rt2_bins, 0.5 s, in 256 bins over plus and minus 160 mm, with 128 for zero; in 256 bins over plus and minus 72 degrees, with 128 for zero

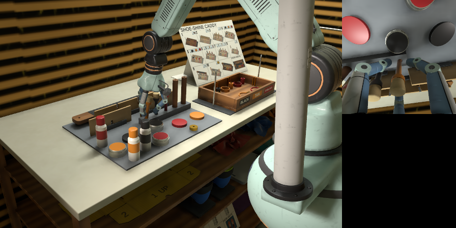R 497 45 64, 16 4 -99, 60 79 13, 38, tips 0 -27 146, 23 13 147, -23 14 147. Base. Camera -279 709 527, 64 -64 -43, -70 -71 2

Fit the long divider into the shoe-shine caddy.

0 129 128 170 128 128 128 203 128 132 128 124 125 129 132 126 128 128 128 128
